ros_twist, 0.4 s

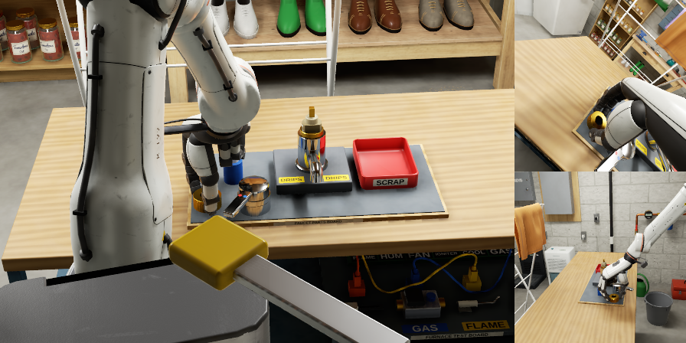R 556 -169 36, 0 0 -100, 100 0 0, 38, tips 21 36 176, 34 95 178, 9 96 178, -14 61 79, -32 59 72. Camera -642 7 858, 82 -18 -54, -24 -97 -3

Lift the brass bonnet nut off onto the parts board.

twist: {linear: {x: 0.000, y: 0.000, z: 0.000}, angular: {x: 0.00, y: 0.00, z: 0.00}}
gripper: {position: 0.039}
thumb: {thumb_x: -0.013, thumb_y: -0.104, thumb_z: 0.036}
index: {index_x: 0.007, index_y: 0.053, index_z: 0.015}
middle: {middle_x: 0.002, middle_y: 0.052, middle_z: 0.020}
ring: {ring_x: 0.000, ring_y: 0.000, ring_z: 0.000}
little: {little_x: 0.000, little_y: 0.000, little_z: 0.000}
